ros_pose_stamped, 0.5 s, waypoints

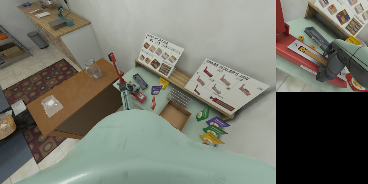R 612 -24 807, 3 2 -100, 66 -75 0, 32, tips 19 22 133, 21 92 133, 8 54 84, -13 50 75. Camera 96 -8 1645, 51 -6 -86, -12 -99 0
pose: {position: {x: 0.6116, y: -0.0243, z: 0.8071}, orientation: {x: -0.935, y: -0.354, z: -0.016, w: 0.006}}
gripper: {position: 0.0319}
thumb: {thumb_x: 0.0189, thumb_y: 0.0218, thumb_z: 0.1328}
index: {index_x: 0.0211, index_y: 0.0919, index_z: 0.1335}
middle: {middle_x: 0.0083, middle_y: 0.0538, middle_z: 0.0841}
ring: {ring_x: -0.0134, ring_y: 0.0496, ring_z: 0.0753}

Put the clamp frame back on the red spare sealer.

pose: {position: {x: 0.6105, y: -0.0234, z: 0.8213}, orientation: {x: -0.935, y: -0.354, z: -0.015, w: 0.007}}
gripper: {position: 0.0388}
thumb: {thumb_x: 0.0198, thumb_y: 0.0145, thumb_z: 0.1349}
index: {index_x: 0.0212, index_y: 0.0932, index_z: 0.1341}
middle: {middle_x: 0.0083, middle_y: 0.0528, middle_z: 0.0886}
ring: {ring_x: -0.0134, ring_y: 0.0489, ring_z: 0.0788}
